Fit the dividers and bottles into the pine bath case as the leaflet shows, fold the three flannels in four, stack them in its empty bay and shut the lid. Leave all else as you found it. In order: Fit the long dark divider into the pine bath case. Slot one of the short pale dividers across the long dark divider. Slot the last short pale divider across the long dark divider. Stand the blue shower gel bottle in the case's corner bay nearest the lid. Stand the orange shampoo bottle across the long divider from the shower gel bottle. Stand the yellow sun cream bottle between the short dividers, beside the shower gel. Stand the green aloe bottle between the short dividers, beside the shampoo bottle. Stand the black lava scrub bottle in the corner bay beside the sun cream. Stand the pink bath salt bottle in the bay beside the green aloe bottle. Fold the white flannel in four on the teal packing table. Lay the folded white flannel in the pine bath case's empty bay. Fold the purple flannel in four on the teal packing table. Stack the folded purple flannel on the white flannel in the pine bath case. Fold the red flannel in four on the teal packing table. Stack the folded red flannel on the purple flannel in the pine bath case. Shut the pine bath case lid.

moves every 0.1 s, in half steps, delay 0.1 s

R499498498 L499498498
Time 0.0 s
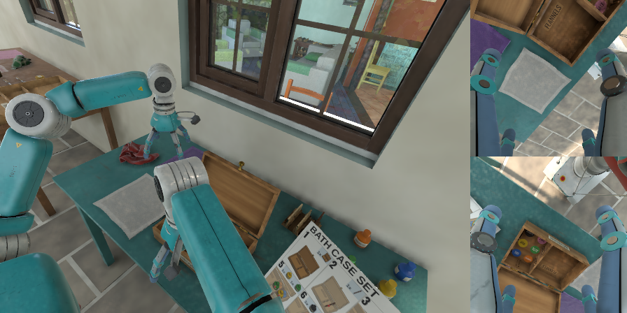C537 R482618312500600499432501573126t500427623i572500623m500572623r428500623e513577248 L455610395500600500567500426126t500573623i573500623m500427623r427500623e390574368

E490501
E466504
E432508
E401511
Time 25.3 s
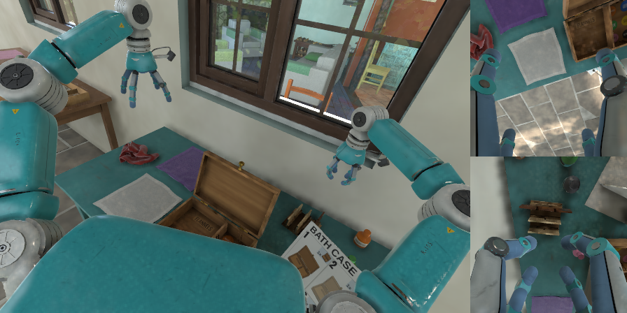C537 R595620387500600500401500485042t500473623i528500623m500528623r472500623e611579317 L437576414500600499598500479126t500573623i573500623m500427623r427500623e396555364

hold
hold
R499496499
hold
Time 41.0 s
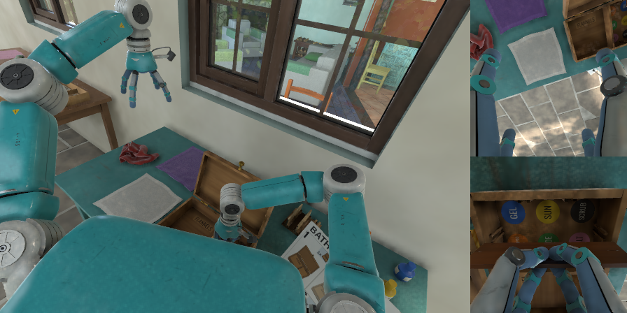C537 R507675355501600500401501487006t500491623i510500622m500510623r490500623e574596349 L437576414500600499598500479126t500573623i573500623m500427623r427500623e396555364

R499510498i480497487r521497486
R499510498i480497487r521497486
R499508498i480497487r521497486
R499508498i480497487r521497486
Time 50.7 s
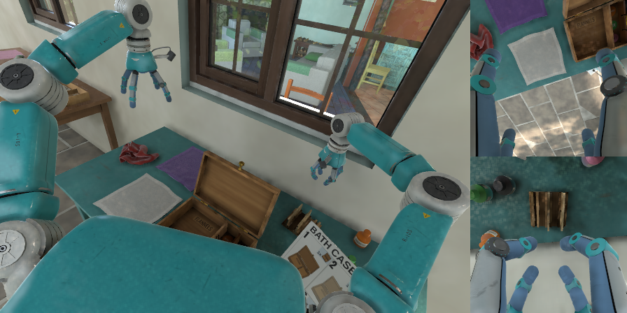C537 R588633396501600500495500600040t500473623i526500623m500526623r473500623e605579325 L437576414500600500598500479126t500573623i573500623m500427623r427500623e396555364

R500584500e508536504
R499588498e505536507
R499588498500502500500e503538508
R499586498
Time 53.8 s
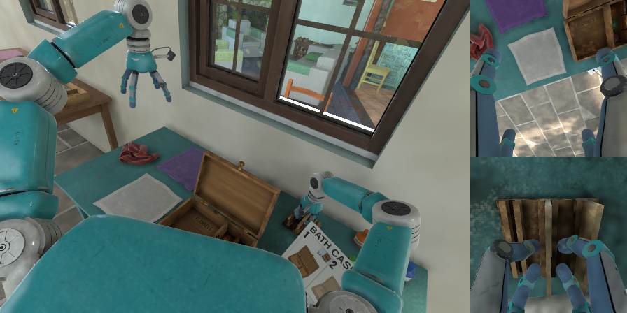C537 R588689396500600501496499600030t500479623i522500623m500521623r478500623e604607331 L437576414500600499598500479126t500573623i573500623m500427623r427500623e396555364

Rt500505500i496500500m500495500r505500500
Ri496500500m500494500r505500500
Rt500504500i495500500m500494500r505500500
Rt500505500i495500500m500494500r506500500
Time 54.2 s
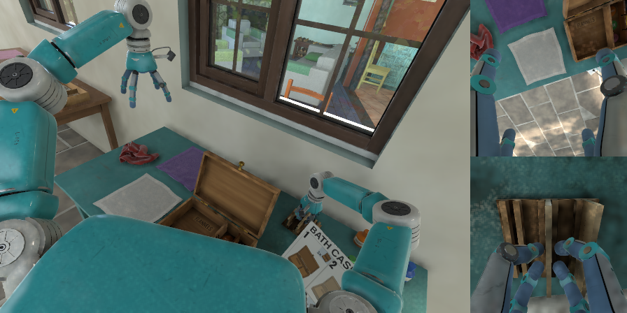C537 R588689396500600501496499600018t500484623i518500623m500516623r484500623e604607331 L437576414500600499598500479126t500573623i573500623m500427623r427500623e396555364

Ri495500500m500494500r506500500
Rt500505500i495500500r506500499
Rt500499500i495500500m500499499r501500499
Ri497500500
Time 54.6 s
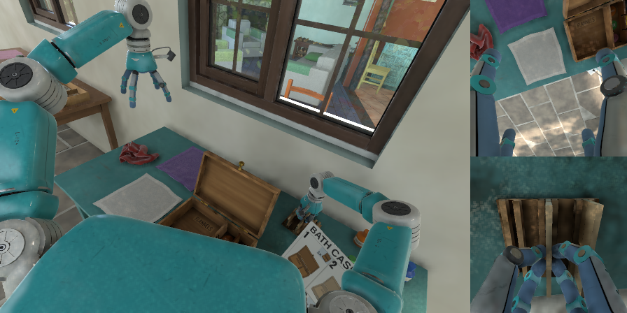C537 R588689396500600501496499600010t500488624i513500624m500512625r489500624e604606331 L437576414500600499598500479126t500573623i573500623m500427623r427500623e396555364

Rt500507496i492500495m500488493r511500494
Rt500514493i485500490m500480489r520500489
Rt500518490i479500485m500475484r525500484
Rt500515491i480500487m500476485r524500485
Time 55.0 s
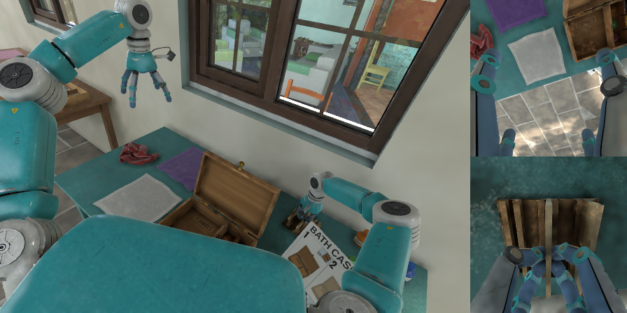C537 R588689396500600501496499600007t500490622i510500622m500510623r490500623e604607331 L437576414500600499598500479126t500573623i573500623m500427623r427500623e396555364

hold
hold
Rr523500485
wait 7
R499492498
R499486498
R499476498
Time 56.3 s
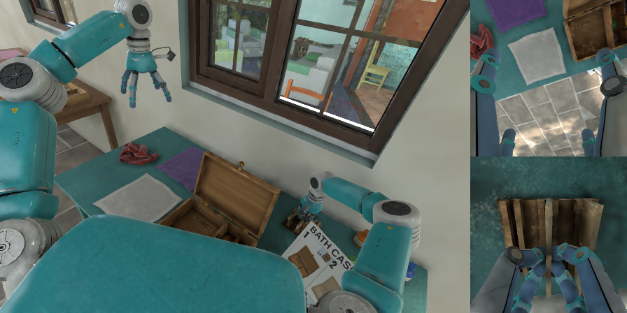C537 R588689396500600501496499600006t500490622i510500622m500509623r490500623e604606331 L437576414500600499598500479126t500573623i573500623m500427623r427500623e396555364

R499466498
R499460498
R499462498
R499472498
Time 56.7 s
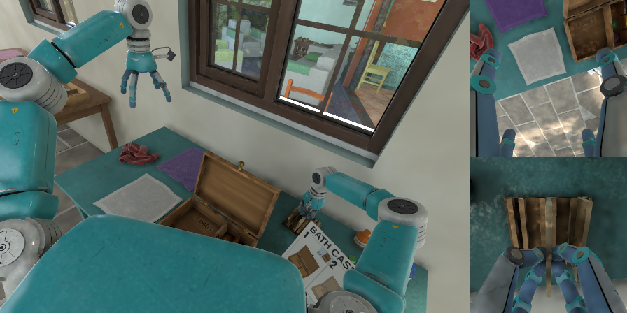C537 R588682396500600501496499600006t500490622i510500622m500509623r490500623e605603330 L437576414500600499598500479126t500573623i573500623m500427623r427500623e396555364

R499482498
R500490500
Rm499477485
Rm499477485
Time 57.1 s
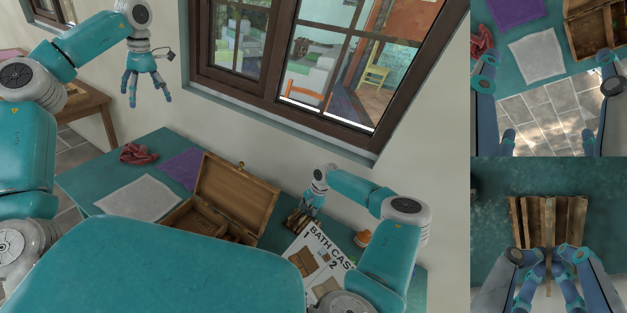C537 R588679396500600501496499600006t500490622i510500622m500509623r490500623e605601330 L437576414500600499598500479126t500573623i573500623m500427623r427500623e396555364

Rm499477485
R499496498m499477485
R499490498m499477485
R499482498m498477485
R499468496m498477485
R499454496m498477485
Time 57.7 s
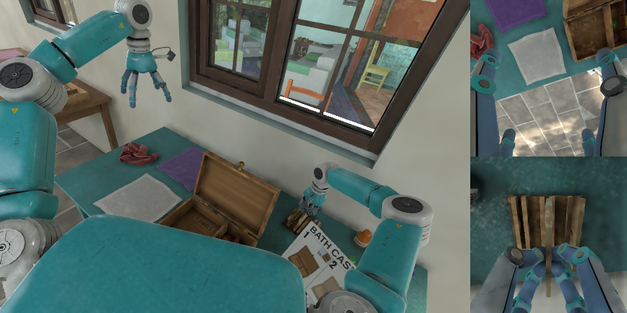C537 R588677396500600501496499600006t500490622i510500622m500510623r490500623e605600329 L437576414500600499598500479126t500573623i573500623m500427623r427500623e396555364

R499436498m498477485e502466495
R499422498m498477485e501456496
R499412496498500501500m498477485
R497408497m498477485
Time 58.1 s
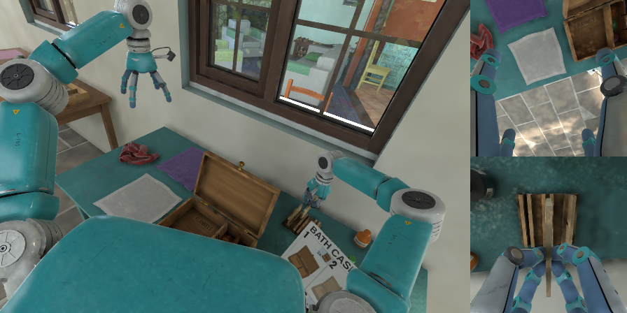C537 R588664396500600501496499600006t500490622i510500622m500510623r490500623e606594328 L437576414500600499598500479126t500573623i573500623m500427623r427500623e396555364

R499408496m498477485
R499408496m498477485
R499408496m498477486
R499408496m498477486e490456495
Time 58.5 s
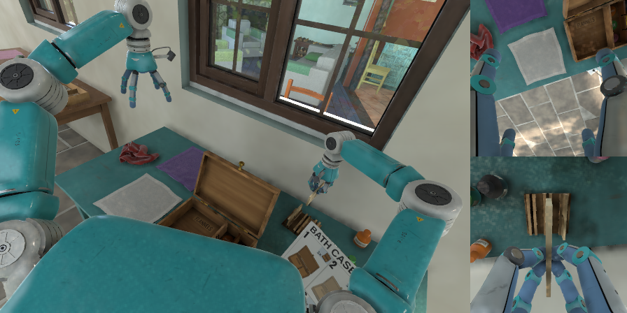C537 R588644396500600500496500600006t500490622i510500622m500510623r490500623e606585326 L437576414500600499598500479126t500573623i573500623m500427623r427500623e396555364

R496410495500498500500t499515491m498477486
R492414494500496500500t499515491m498477485
R485428488500492500500t499515491m498477485
R477440483499486498500m498477485
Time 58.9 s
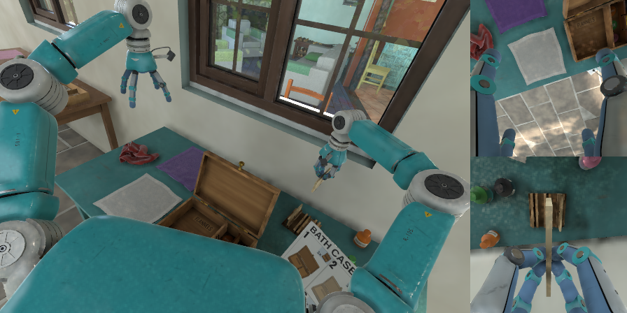C537 R586626395500600500494500600006t500491622i510500622m500509624r490500623e604577325 L437576414500600499598500479126t500573623i573500623m500427623r427500623e396555364

R465458474499480498500m498477485
R455470469500474500500t499515491m498477485
R450480467500470500500t499515491m498477485
R447484464500468500500t499515491m498477485
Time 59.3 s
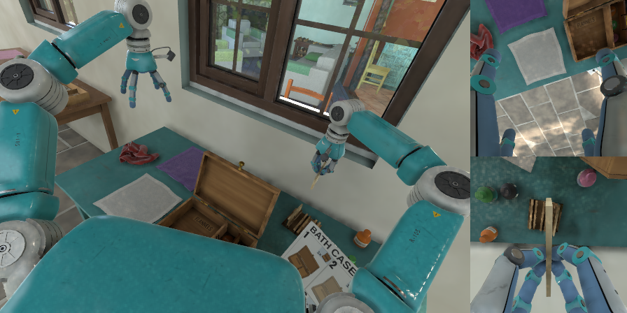C537 R579618390500600500478500597006t500491622i510500622m500509624r490500623e604573323 L437576414500600499598500479126t500573623i573500623m500427623r427500623e396555364

R446486462500468500500t499515491m498477485
R446488462500468500500t499515491m497477485e499486492
R447486464500466500500t499515491m497477485
R445486464500466500500t499515491m497477485
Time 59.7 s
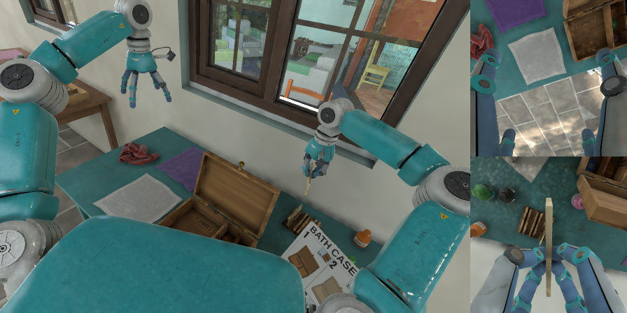C537 R567616382501600500455500589006t500491622i510500622m500509624r490500623e605570321 L437576414500600499598500479126t500573623i573500623m500427623r427500623e396555364

R445486464498468501500t499515491m497477485
R445488464498468501500t499515491m497477485
R446490466500466500500t499515491m497477485
R446494468500468500500t499515491m497477485
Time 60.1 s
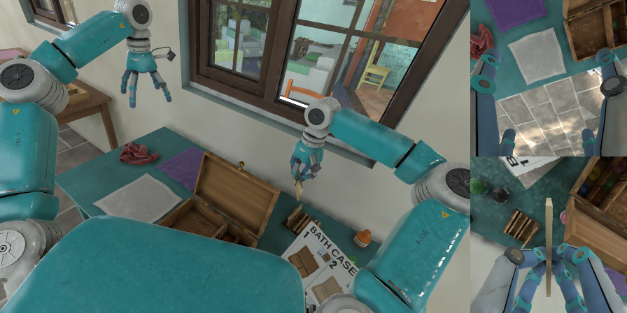C537 R556614375500600499434501575006t500491622i510500622m500509624r490500623e603568321 L437576414500600499598500479126t500573623i573500623m500427623r427500623e396555364

R448500472501468502500t499515491m497477485
R449508475501468502500t499515491m497477485
R448514480500468500500t499515491i481500488m497477485e483498517
R450516484500466500500t499515491m497477485
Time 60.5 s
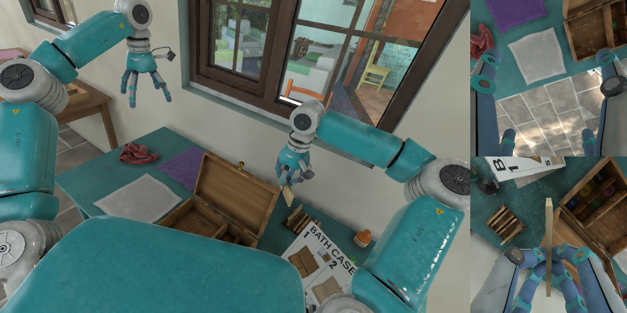C537 R545615370500600500418500558006t500491622i510500622m500509624r490500623e601568323 L437576414500600499598500479126t500573623i573500623m500427623r427500623e396555364

R449518486500466500500t499515491m497477485
R450520486500468500500t499515491m497477485
R450520486500468500500t499515491m497477485
R451520487500468500500t499515491m497477485
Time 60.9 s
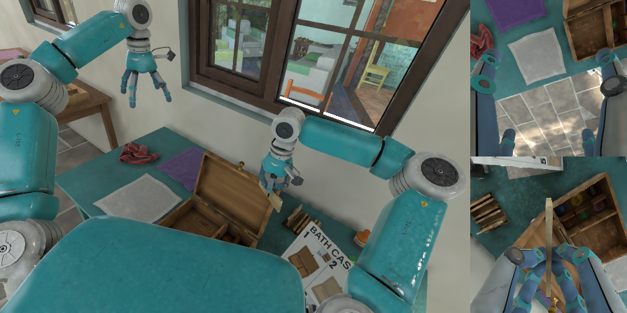C537 R534620367500600500407500536006t500491622i510500622m500509624r490500623e596569328 L437576414500600499598500479126t500573623i573500623m500427623r427500623e396555364

R449520486500468500500t499515491m497477485
R449520486500468500500t499515491m497477485
R450520486501466502500t499515491m497477485
R453522487501468502500t499515491m497477485e470508523
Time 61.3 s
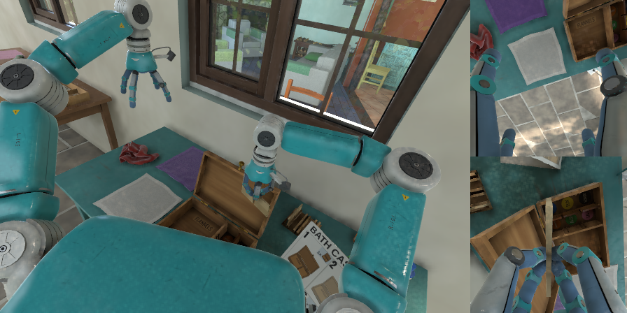C537 R523624365500600500401500512006t500491622i510500622m500509624r490500623e590571334 L437576414500600500598500479126t500573623i573500623m500427623r427500623e396555364

R456526488500470500500t499515491m497477485
R457532487502474499500t499515491m497477485
R467544490500480500500t499515491m497477485
R478556493500486500500t499515491m497477485
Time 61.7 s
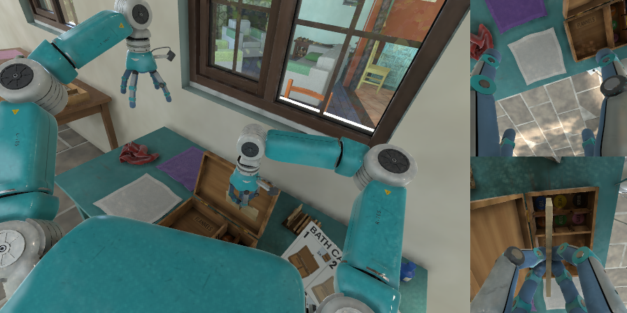C537 R514631362500600500400500491006t500491622i510500622m500509624r490500623e583574339 L437576414500600499598500479126t500573623i573500623m500427623r427500623e396555364

R488570496500492500500t499515491m497477485
R494580496500496500500t499515491m497477485
R497584497t499515491m496477484e498544513
R499586498t499515491m496477484e496544512
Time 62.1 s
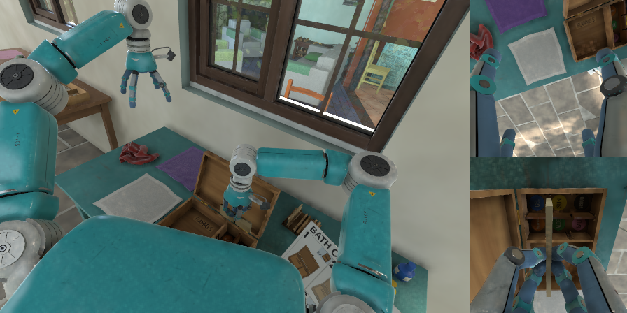C537 R511648362500600499401500485006t500491622i510500622m500509624r490500623e581582344 L437576414500600499598500479126t500573623i573500623m500427623r427500623e396555364

R499582498t499515491m496477485e498546511
R499576498t499515491m496477485e495546510
R500562500t499515491m496477485e496540508
R499550498t499515491m496477485e496532506 Le502504499
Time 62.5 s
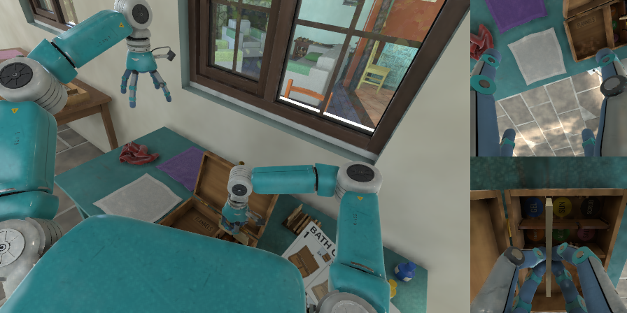C537 R511665362500600499401500485006t500491622i510500622m500509623r490500623e580591346 L437576414500600499598500479126t500573623i573500623m500427623r427500623e396555364

R499530498t499515491m496477485
R499520496t499515491m496477485
R500504500t499515491i482500489m496477485
Rt499515491m496477485
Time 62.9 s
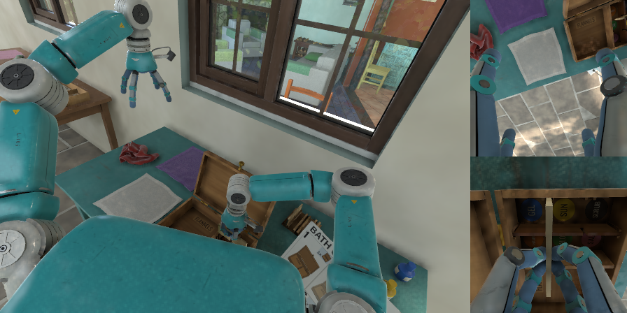C537 R511672362500600499401500485006t500491622i510500622m500509623r490500623e579597347 L437576414500600499598500479126t500573623i573500623m500427623r427500623e396555364

Rt499515491m496477485
Rt499515491m496477485
Rt499515491m496477485
R499498498t499515491m496477485
R499500498503498501500t499515491m496477485
R499504498503498503500t499515491m496477485
R500506500t499515491m496477485
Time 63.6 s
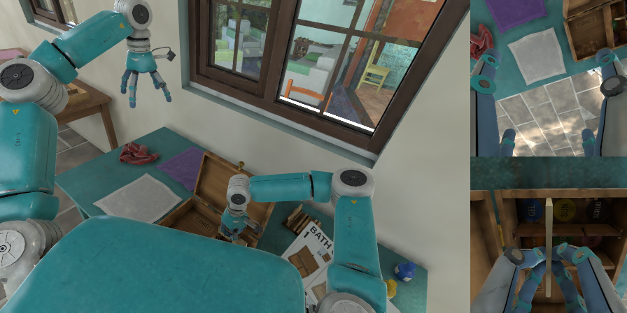C537 R511672362500600500401500485006t500491622i510500622m500509623r490500623e579597347 L437576414500600499598500479126t500573623i573500623m500427623r427500623e396555364

R499508498501500504500t499515491m496477485
R499510498t499515491m496477485
R499510498503500501500t499515491m496477485
R499508498t499515491m496477485
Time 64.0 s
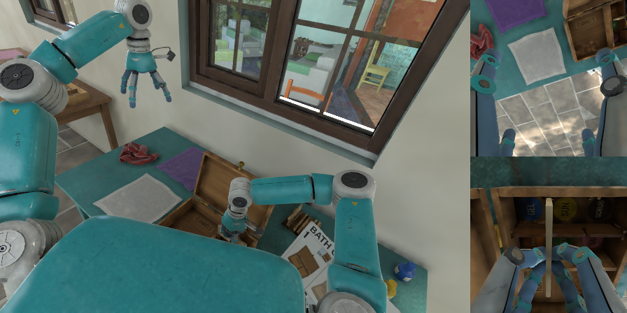C537 R511674362498600501401498484006t500491622i510500622m500509623r490500623e580599346 L437576414500600499598500479126t500573623i573500623m500427623r427500623e396555364

R499508498t499515491m496477485
R500510500t499515491m496477485
R500510500t499515491m496477485
R499508498t499515491m496477485
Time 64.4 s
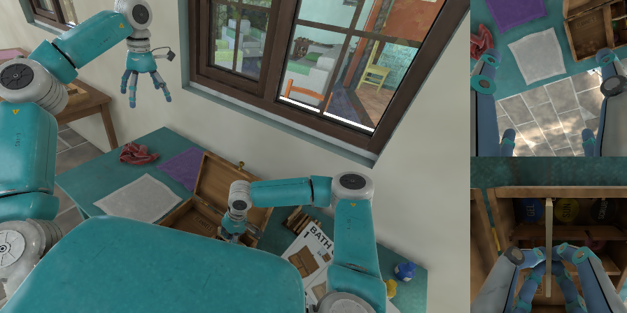C537 R511677362497600502401498484006t500491622i510500622m500509623r490500623e580600347 L437576414500600499598500479126t500573623i573500623m500427623r427500623e396555364

R499508498t499515491m496477485
R501508497t499515490m496477484
R501508497t499515490m496477484
R499508498t499515490m496477484
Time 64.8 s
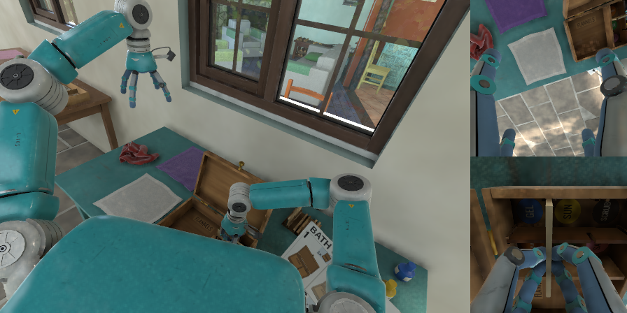C537 R511679362497600502401498484006t500491622i510500622m500509623r490500623e580602347 L437576414500600499598500479126t500573623i573500623m500427623r427500623e396555364

R499510498t499515491m496477485
R499510498t499515491m496477485
R499508498t499515491m496477485
R499508498t499515491m496477485
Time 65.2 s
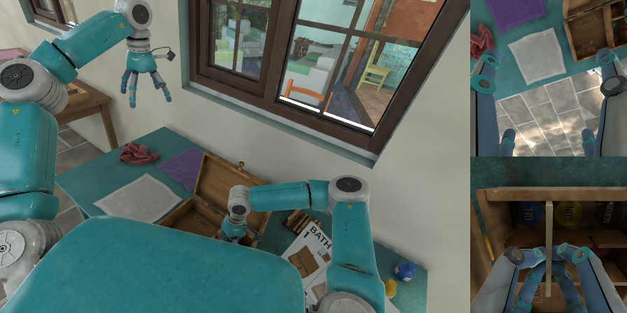C537 R511682362497600502401498484006t500491622i510500622m500509623r490500623e579604347 L437576414500600499598500479126t500573623i573500623m500427623r427500623e396555364

R499510498t499515490m496477484
R499510498t499515490m496477484
R499508498t499515490m496477484
R499508498t499515491m496477485
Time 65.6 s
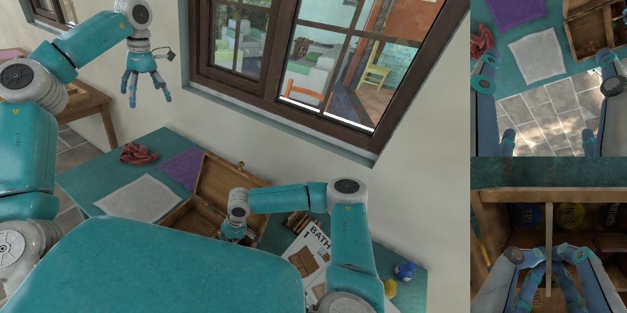C537 R511685362497600502401498484006t500491622i510500622m500509623r490500623e579605347 L437576414500600499598500479126t500573623i573500623m500427623r427500623e396555364

R500508500t499515491m496477485
R500508500t499515491m496477485
Rt499515490i483500489m496477484
R501498497t499515491m496477485
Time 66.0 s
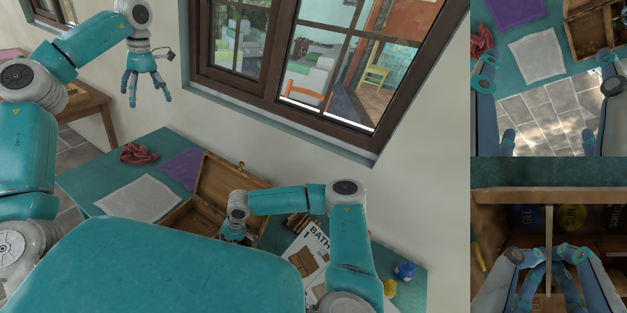C537 R511686362497600502401498484005t500491622i510500622m500509623r490500623e579607347 L437576414500600499598500479126t500573623i573500623m500427623r427500623e396555364

Rt499515491m496477485
Rt499515491m495477485
Rt499515491m495477485
Rt499515491m495477485
Rt499515491m495477485
Rt499510494i488500494m498484491r516500491
Rt500502499i497500499m499496498r504500498
Rt500499500i501500500m500501500r499500500
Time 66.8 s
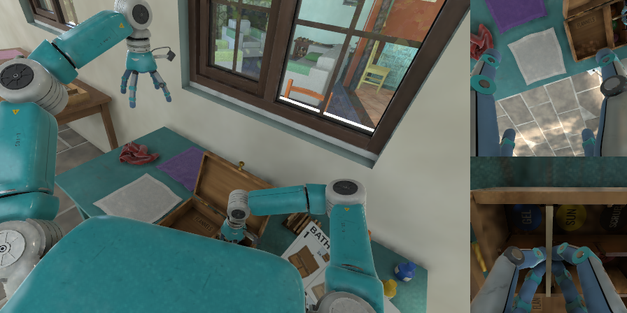C537 R511686362497600502401498484006t500491622i510500622m500510624r490500623e579607347 L437576414500600499598500479126t500573623i573500623m500427623r427500623e396555364

Rt500498500i502500500m500502500r498500500
Rt500497499i504500499m500503499r497500499
R499498498t500495499i506500500m500507499r494500499
Rt500487500i514500500m500514499r487500499
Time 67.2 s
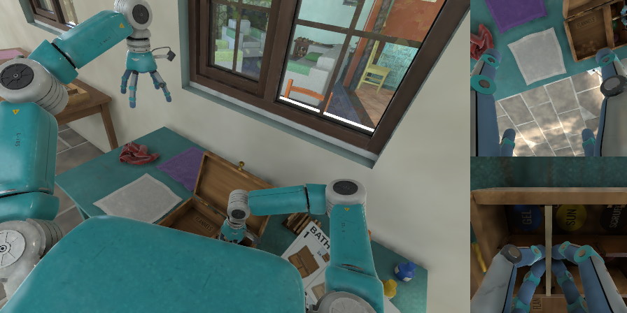C537 R511687362497600502401498484012t500487622i513500622m500513624r487500623e579607347 L437576414500600499598500479126t500573623i573500623m500427623r427500623e396555364

Ri512500501r488500500
Rt500493501i507500501m500508500r492500500
hold
hold
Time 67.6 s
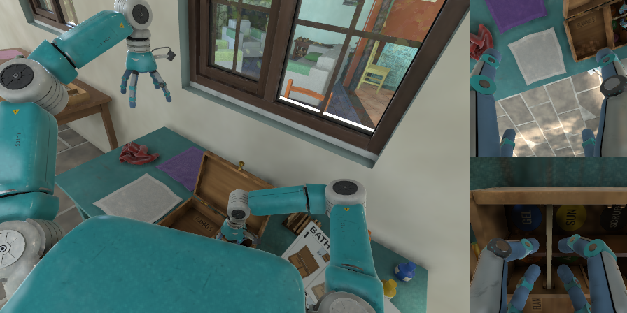C537 R511686362497600502401498484035t500476623i524500623m500524623r476500623e579607347 L437576414500600499598500479126t500573623i573500623m500427623r427500623e396555364

Rm500499500
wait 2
R499490498t500497500i503500500m500503500r498500500
R499482498m500503500
R499468498
R499454498
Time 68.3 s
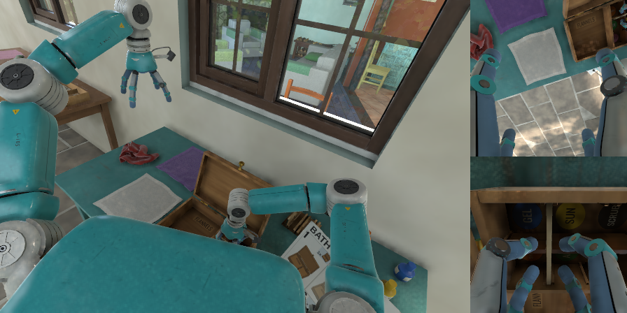C537 R511684362497600502401498484039t500474623i526500623m500526623r474500623e579606347 L437576414500600499598500479126t500573623i573500623m500427623r427500623e396555364

R501436497500502500500
R501422497500504500500
R501414496497506499500
R502410495497510499500
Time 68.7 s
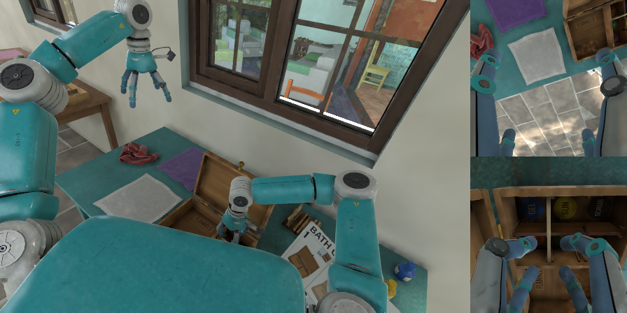C537 R511670362497600502401498486040t500473623i527500623m500527623r474500623e581598346 L437576414500600499598500479126t500573623i573500623m500427623r427500623e396555364

R502406493499512498500
R502406493499514498500e504440488
R502408493497514499500e504442486
R504408492497514499500e503446484
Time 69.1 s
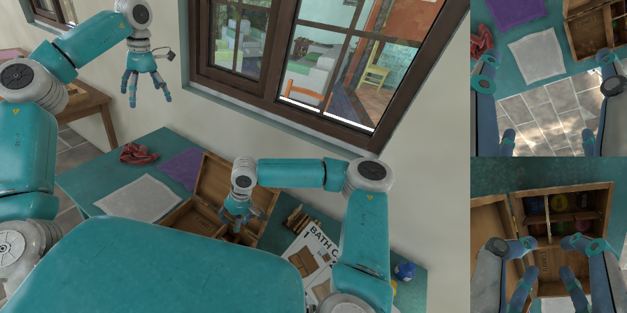C537 R512651361499600501400499496040t500473623i527500623m500527623r474500623e582587344 L437576414500600499598500479126t500573623i573500623m500427623r427500623e396555364

R504408492499516498500e503452484
R507410495499516498500e504452482
R512418498497518499500e508458480
R522428501498520501500e513462476
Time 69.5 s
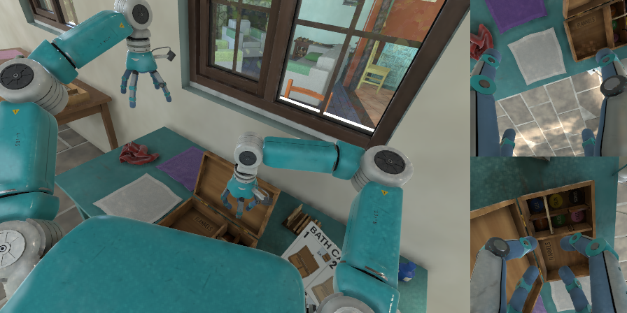C537 R513632360500600500400500507040t500473623i527500623m500527623r474500623e583575340 L437576414500600499598500479126t500573623i573500623m500427623r427500623e396555364

R536446506500524500500e525474474
R548460511500528500500e532484472
R558470514500530500500
R564474518499532498500
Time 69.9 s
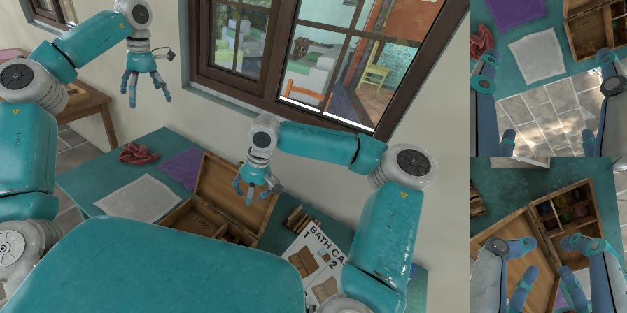C537 R522621362499600500403500526040t500473623i527500623m500527623r474500623e588569335 L437576414500600499598500479126t500573623i573500623m500427623r427500623e396555364

R566478519499532498500
R565480517500532500500
R565480517500534500500
R566480519500534500500
